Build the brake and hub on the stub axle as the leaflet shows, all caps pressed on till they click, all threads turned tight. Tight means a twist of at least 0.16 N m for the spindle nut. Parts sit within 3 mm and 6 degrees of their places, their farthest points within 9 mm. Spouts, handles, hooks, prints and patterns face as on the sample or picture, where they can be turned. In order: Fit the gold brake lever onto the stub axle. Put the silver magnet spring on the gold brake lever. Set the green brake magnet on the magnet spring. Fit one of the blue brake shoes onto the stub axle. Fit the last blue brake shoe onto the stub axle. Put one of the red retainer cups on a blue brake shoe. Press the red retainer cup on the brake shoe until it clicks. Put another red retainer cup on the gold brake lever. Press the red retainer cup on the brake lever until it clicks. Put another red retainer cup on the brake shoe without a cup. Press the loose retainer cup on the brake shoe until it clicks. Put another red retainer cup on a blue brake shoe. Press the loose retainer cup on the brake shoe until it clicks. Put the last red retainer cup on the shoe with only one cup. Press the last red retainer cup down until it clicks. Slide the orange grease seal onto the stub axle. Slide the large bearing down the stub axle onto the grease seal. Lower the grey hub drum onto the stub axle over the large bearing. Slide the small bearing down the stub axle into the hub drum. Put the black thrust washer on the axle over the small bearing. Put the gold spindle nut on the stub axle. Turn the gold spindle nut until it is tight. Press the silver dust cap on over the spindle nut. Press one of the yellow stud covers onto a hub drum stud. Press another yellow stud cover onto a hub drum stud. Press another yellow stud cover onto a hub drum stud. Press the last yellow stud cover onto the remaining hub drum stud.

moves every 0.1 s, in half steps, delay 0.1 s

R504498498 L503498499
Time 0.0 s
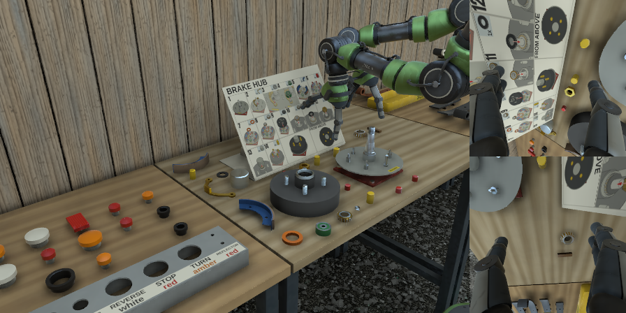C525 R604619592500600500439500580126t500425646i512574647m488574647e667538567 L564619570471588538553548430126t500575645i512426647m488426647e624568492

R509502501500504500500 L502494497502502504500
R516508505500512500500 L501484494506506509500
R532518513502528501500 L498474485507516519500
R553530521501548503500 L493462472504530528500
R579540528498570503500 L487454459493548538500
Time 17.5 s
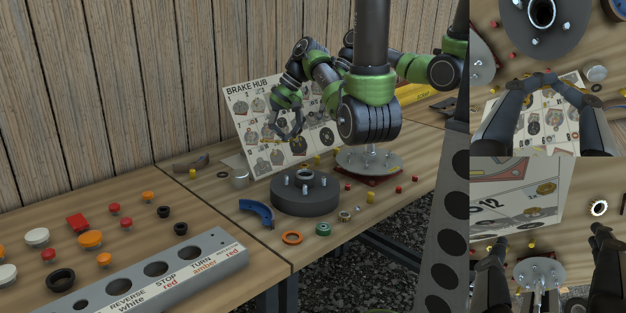C525 R583622597500600500587500549126t500425646i512574647m488574647e645574533 L537615530506600502400506502002t500511643i512506640m488479647e564572443

L607500514508624498500
L619504517510622499500
L629508519511618497500
L640516520511608497500
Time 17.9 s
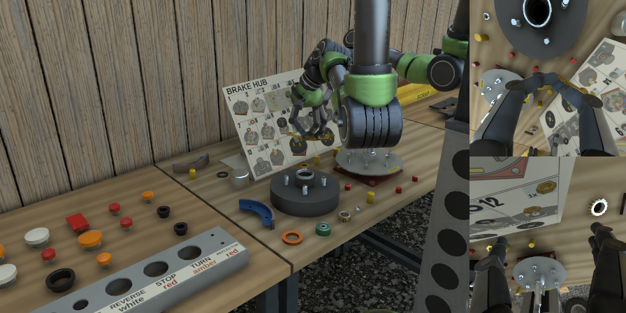C525 R583622597500600500587500549126t500425646i512574647m488574647e645574533 L553615533507600500423505563002t500512643i512506640m488479647e560571436

L647522520509594496500
L648532518507572497500
L641542519505550496500
L613546515504530498500
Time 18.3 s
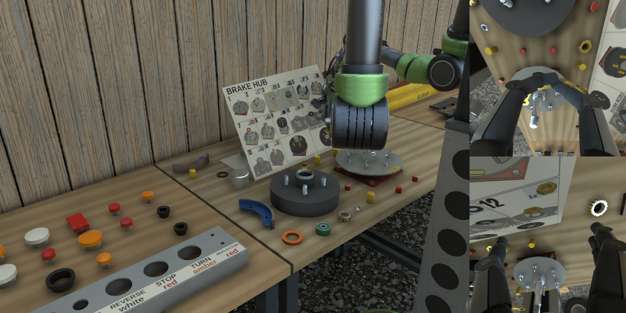C525 R583622597500600500587500549126t500425646i512574647m488574647e645574533 L575619537507600501462502592002t500512643i512506640m488479647e555571438

L579546509
L545534504
L522520499
hold
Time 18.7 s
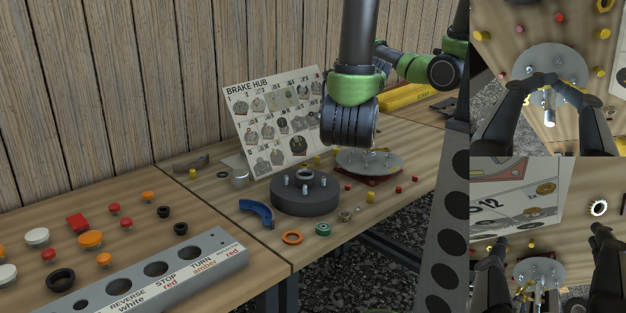C525 R583622597500600500587500549126t500425646i512574647m488574647e645574533 L587625539507600501471501596002t500512643i512506640m488479647e554572442

hold
Lm500533483
hold
hold
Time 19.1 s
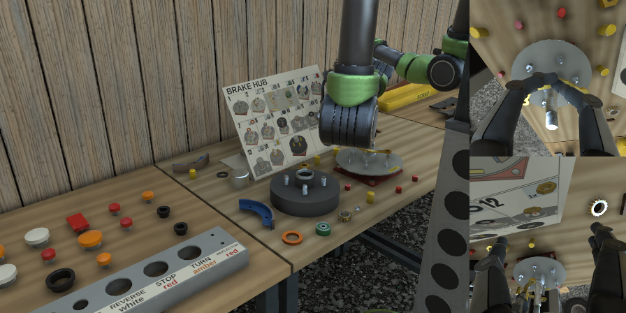C525 R583622597500600500587500549126t500425646i512574647m488574647e645574533 L588627539508600501471501596002t500512643i512506640m488479647e554572442

hold
L499502497497500501500
L498506499
L498514499497500501500
L498522499
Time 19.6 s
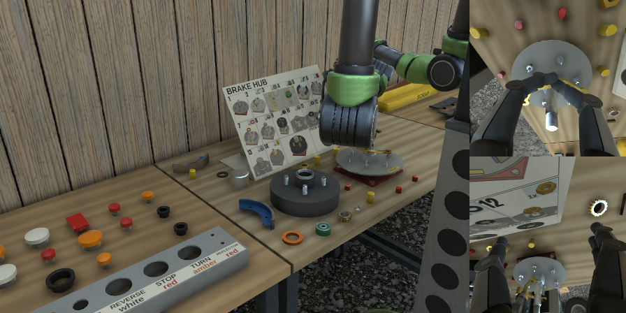C525 R583622597500600500587500549126t500425646i512574647m488574647e645574533 L588627539508600500471502596002t500512644i512506640m488479647e554572443

L501530498
L501536498
L501540498
L501540498500500500500
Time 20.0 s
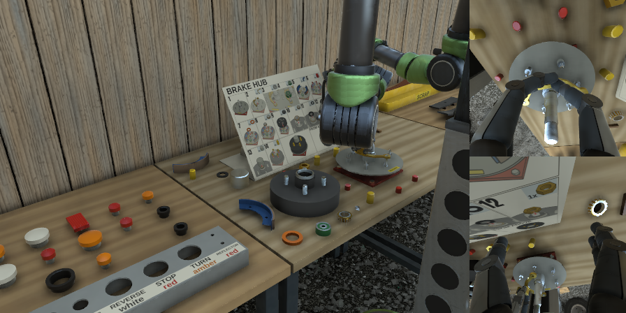C525 R583622597500600500587500549126t500425646i512574647m488574647e645574533 L588631539508600500471503596002t500512644i512506640m488479647e554572443

L501530498
hold
hold
hold
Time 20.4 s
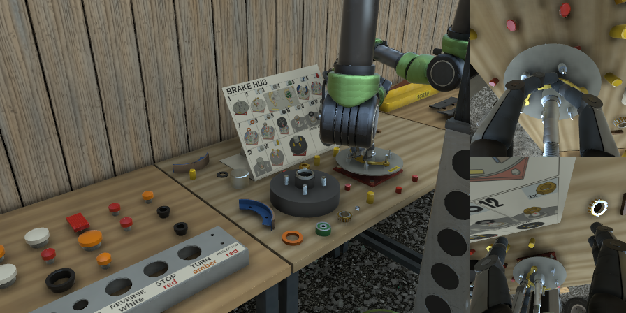C525 R583622597500600500587500549126t500425646i512574647m488574647e645574533 L588637539508600499471503596002t500512644i512506640m488479647e555572443

hold
hold
Lt500480491
L499498497
hold
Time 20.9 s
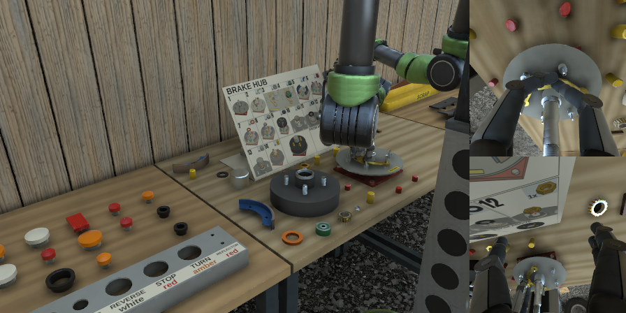C525 R583622597500600500587500549126t500425646i512574647m488574647e645574533 L588637539508600499471503596002t500512644i512507640m488480646e555572443

hold
L499500497t500489496i500504498m500518493
Lt500499500i500499500m500500501
Lt500501500i500498500m500499500
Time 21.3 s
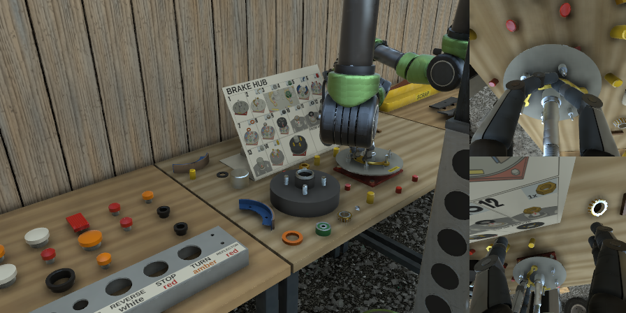C525 R583622597500600500587500549126t500425646i512574647m488574647e645574533 L588637539508600499471503596003t500513644i512506640m488479647e554572443

Lt500502500i500497500m500498500
Lt500503499i500497500m500497499
Lt500508500i500486503m500493499
Lt500509501i500479505m500493500
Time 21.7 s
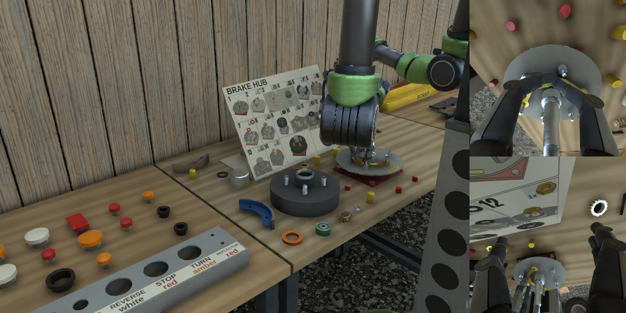C525 R583622597500600500587500549126t500425646i512574647m488574647e645574533 L588637538508600500471503596009t500516644i512503640m488476647e554572443

Lt500506501i500479505m500493500
Li500485503m500493500
hold
Li500496501m500493500
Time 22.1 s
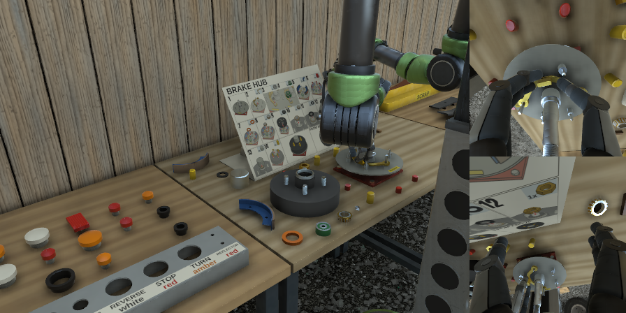C525 R583622597500600500587500549126t500425646i512574647m488574647e645574533 L588637539508600499470503595029t500523645i512481646m488473646e555572443

Lt500501500i500497501m500494501
hold
Lm500494501
Lm500494502
Lm500493502
hold
R499494497t500508500i500492500m500492500 L500492496
R500488493500498500500t500512500i500488500m500488500 L499478494
